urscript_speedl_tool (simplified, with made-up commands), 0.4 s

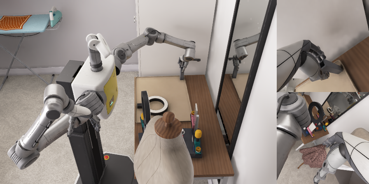R -280 944 846, -8 97 -21, 88 17 45, 104, tips 9 -10 133, 25 112 135, 7 113 135, -11 113 131. L 309 1401 1894, -18 98 -1, 8 0 -100, 42, tips 14 -21 134, 26 -80 135, 7 -80 135, -11 -44 71. Base. Camera 1515, -2 65 76, 100 4 0

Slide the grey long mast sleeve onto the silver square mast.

right: speedl(in_tool([0.000, 0.000, 0.000, 0.00, 0.00, 0.00]), a=5)
right: rq_move(0)
right: set_thumb([0.000, 0.000, 0.000])
right: set_index([0.000, 0.000, 0.000])
right: set_middle([0.000, 0.000, 0.000])
right: set_ring([0.000, 0.000, 0.000])
left: speedl(in_tool([0.000, 0.000, 0.000, 0.00, 0.00, 0.00]), a=5)
left: rq_move(185)
left: set_thumb([0.004, -0.020, 0.001])
left: set_index([0.000, 0.017, 0.000])
left: set_middle([0.000, 0.019, 0.000])
left: set_ring([0.000, 0.000, 0.000])
set_base([0.000, 0.000, 0.000])
